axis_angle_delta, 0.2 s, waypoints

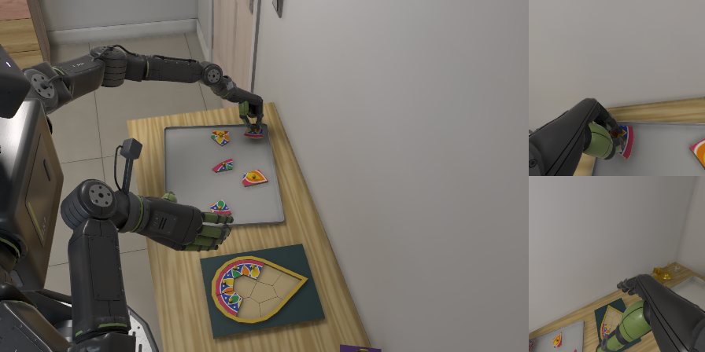R 387 -73 449, 33 65 -68, 87 -50 -6, 96, tips 15 -12 123, 21 106 124, 4 106 125, -13 107 122, -28 104 102. L 562 528 50, 20 -41 -89, -90 -43 0, 0, tips 15 -35 124, 16 -55 126, 6 -44 67, -10 -40 59, -21 -39 54. Base. Camera 390 -673 1264, 12 63 -77, 99 -9 8

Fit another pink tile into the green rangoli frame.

right position: 0.0 0.0 0.0; rotation: 0.66 -0.75 -0.09 0.1
left position: 0.0 0.0 0.0; rotation: 0.11 -0.07 0.99 0.3; gripper: 0.0; thumb: 0.1 -0.8 -0.3; index: 0.1 0.7 -0.3; middle: 0.0 -0.1 -0.2; ring: 0.0 -0.2 -0.1; little: 0.0 -0.1 -0.1
base: -0.1 0.0 0.0
